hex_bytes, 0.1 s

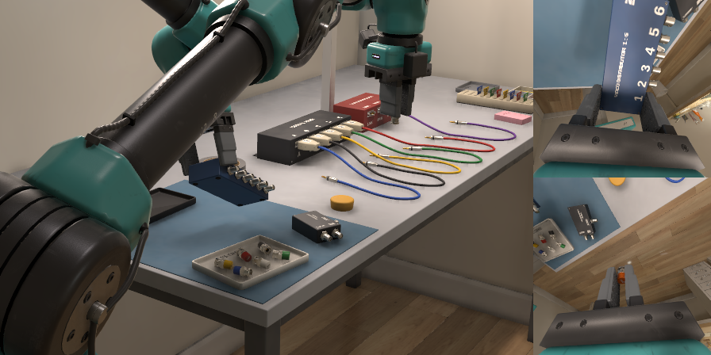R 211 344 1354, 0 100 -1, 83 0 56, 12. L -85 424 1302, 23 90 -38, 84 -38 -40, 60. Camera 563, 0 33 95, 100 -1 0

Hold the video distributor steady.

8DD73781E8187DA804FEB84682383B6007D585A790
